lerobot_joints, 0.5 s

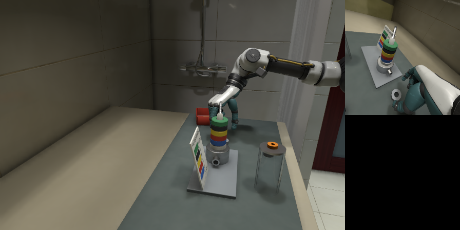R joints 28 34 70 60 -74 -27, 538 -403 69, -6 23 -97, 94 33 2, 39, tips 15 10 124, 16 84 126, 7 44 74, -10 40 66, -21 39 60. Torso joints 448. Base. Camera 718 346 410, -2 -93 -37, -100 2 -1
{"j1.pos": 28.2, "j2.pos": 33.9, "j3.pos": 70.1, "j4.pos": 59.6, "j5.pos": -73.9, "j6.pos": -27.4, "grip.pos": 41, "thumb_x.pos": 15.3, "thumb_y.pos": 9.7, "thumb_z.pos": 124.4, "index_x.pos": 15.5, "index_y.pos": 83.7, "index_z.pos": 125.8, "middle_x.pos": 6.6, "middle_y.pos": 43.7, "middle_z.pos": 74.4, "ring_x.pos": -9.8, "ring_y.pos": 39.9, "ring_z.pos": 66.1, "little_x.pos": -21.0, "little_y.pos": 38.7, "little_z.pos": 59.8, "t1.pos": 447.5, "forward.pos": 0.0, "left.pos": 0.0, "turn_left.pos": 0.0}

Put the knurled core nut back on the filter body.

{"j1.pos": 26.5, "j2.pos": 32.0, "j3.pos": 71.8, "j4.pos": 53.8, "j5.pos": -72.6, "j6.pos": -32.4, "grip.pos": 41, "thumb_x.pos": 15.5, "thumb_y.pos": 9.4, "thumb_z.pos": 124.4, "index_x.pos": 15.5, "index_y.pos": 83.5, "index_z.pos": 125.8, "middle_x.pos": 6.6, "middle_y.pos": 43.7, "middle_z.pos": 73.6, "ring_x.pos": -9.8, "ring_y.pos": 39.7, "ring_z.pos": 66.1, "little_x.pos": -20.7, "little_y.pos": 38.7, "little_z.pos": 59.7, "t1.pos": 447.5, "forward.pos": 0.0, "left.pos": 0.0, "turn_left.pos": 0.0}
